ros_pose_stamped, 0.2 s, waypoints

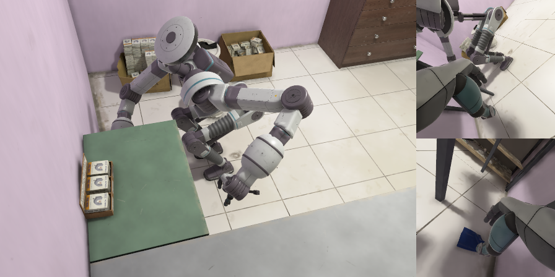R 635 146 149, 2 -1 -100, 5 100 -1, 67, tips 21 14 153, 30 102 155, 6 102 154. L 227 629 601, 17 -4 -98, 24 97 0, 75, tips 21 -10 154, 29 -106 155, 6 -106 155. Base. Camera 684 1452 2036, -27 -61 -74, -93 37 3
right_pose: {position: {x: 0.6349, y: 0.1456, z: 0.1492}, orientation: {x: 0.026, y: 1.000, z: -0.005, w: 0.010}}
right_gripper: {position: 0.0673}
right_thumb: {thumb_x: 0.0211, thumb_y: 0.0141, thumb_z: 0.1531}
right_index: {index_x: 0.0299, index_y: 0.1017, index_z: 0.1546}
right_middle: {middle_x: 0.0059, middle_y: 0.1018, middle_z: 0.1542}
left_pose: {position: {x: 0.2266, y: 0.6289, z: 0.6008}, orientation: {x: 0.119, y: 0.989, z: -0.008, w: 0.086}}
left_gripper: {position: 0.0748}
left_thumb: {thumb_x: 0.0212, thumb_y: -0.0105, thumb_z: 0.1536}
left_index: {index_x: 0.0295, index_y: -0.1057, index_z: 0.1549}
left_middle: {middle_x: 0.0061, middle_y: -0.1057, middle_z: 0.1549}
base: {forward: 0.0000, left: 0.0000, turn_left: 0.000}

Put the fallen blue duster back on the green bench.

right_pose: {position: {x: 0.6436, y: 0.1542, z: 0.1122}, orientation: {x: 0.026, y: 1.000, z: -0.003, w: 0.006}}
right_gripper: {position: 0.0676}
right_thumb: {thumb_x: 0.0213, thumb_y: 0.0141, thumb_z: 0.1531}
right_index: {index_x: 0.0299, index_y: 0.1019, index_z: 0.1546}
right_middle: {middle_x: 0.0059, middle_y: 0.1020, middle_z: 0.1542}
left_pose: {position: {x: 0.2266, y: 0.6289, z: 0.6007}, orientation: {x: 0.119, y: 0.989, z: -0.009, w: 0.087}}
left_gripper: {position: 0.0746}
left_thumb: {thumb_x: 0.0211, thumb_y: -0.0107, thumb_z: 0.1536}
left_index: {index_x: 0.0295, index_y: -0.1055, index_z: 0.1549}
left_middle: {middle_x: 0.0061, middle_y: -0.1059, middle_z: 0.1549}
base: {forward: 0.0000, left: -0.0001, turn_left: 0.000}
